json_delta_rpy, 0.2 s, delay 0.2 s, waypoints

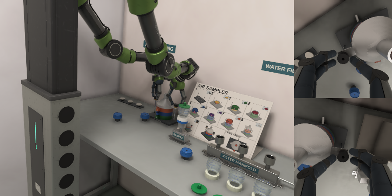R 617 -71 130, 2 -7 -100, 29 -96 7, 29, tips 0 -23 145, 12 22 147, -12 23 147. L 619 88 131, 3 6 -100, -51 -86 -6, 29, tips 0 23 146, 12 -23 147, -12 -22 146. Base. Camera -529 -871 582, 71 64 -30, 69 -72 9

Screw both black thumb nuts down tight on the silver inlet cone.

{"right": {"position": {"x": -0.7, "y": 0.5, "z": -3.0}, "rotation": {"roll": 0.3, "pitch": 0.4, "yaw": 56.8}, "thumb": {"thumb_x": 0.0, "thumb_y": 1.2, "thumb_z": -0.1}, "index": {"index_x": 0.0, "index_y": -0.2, "index_z": -0.1}, "middle": {"middle_x": 0.0, "middle_y": -0.5, "middle_z": -0.1}}, "left": {"position": {"x": -0.6, "y": -0.6, "z": 0.8}, "rotation": {"roll": -0.1, "pitch": -0.1, "yaw": 36.3}, "grip": 0.24, "thumb": {"thumb_x": 0.0, "thumb_y": -0.2, "thumb_z": 0.1}, "index": {"index_x": 0.0, "index_y": -0.2, "index_z": 0.0}, "middle": {"middle_x": 0.0, "middle_y": -0.2, "middle_z": -0.1}}, "base": {"forward": -0.3, "left": -0.3, "turn_left": 0.0}}
